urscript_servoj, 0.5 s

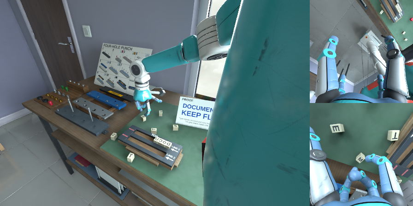R joints 30 53 -43 56 69 -67 -66, 443 -527 73, 0 0 -100, 40 92 0, 73, tips 0 -104 101, 21 0 124, 0 -17 79, -21 0 123. L joints 103 16 -68 89 -78 95 4, 348 -67 477, 0 0 -100, 0 -100 0, 126, tips 0 73 123, 73 0 123, 0 -73 123, -73 0 123. Torso joints 650. Base. Head -60 32. Camera 121 -78 466, 42 -73 -53, -87 -50 0
servoj([0.5269, 0.9230, -0.7514, 0.9777, 1.1973, -1.1661, -1.1442]) # right
rq_move(108) # right
set_thumb([0.000, -0.104, 0.101]) # right
set_index([0.021, 0.000, 0.124]) # right
set_middle([0.000, -0.017, 0.079]) # right
set_ring([-0.021, 0.000, 0.123]) # right
servoj([1.8038, 0.2869, -1.1817, 1.5453, -1.3534, 1.6530, 0.0747]) # left
rq_move(0) # left
set_thumb([0.000, 0.073, 0.123]) # left
set_index([0.073, 0.000, 0.123]) # left
set_middle([0.000, -0.073, 0.123]) # left
set_ring([-0.073, 0.000, 0.123]) # left
set_torso([0.650])
set_base([0.000, 0.000, 0.0000])
set_head([-1.0480, 0.5599])

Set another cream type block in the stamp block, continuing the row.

servoj([0.5504, 0.8592, -0.7593, 0.8495, 1.1959, -1.1262, -1.2249]) # right
set_index([0.022, 0.000, 0.123]) # right
set_middle([0.000, -0.017, 0.080]) # right
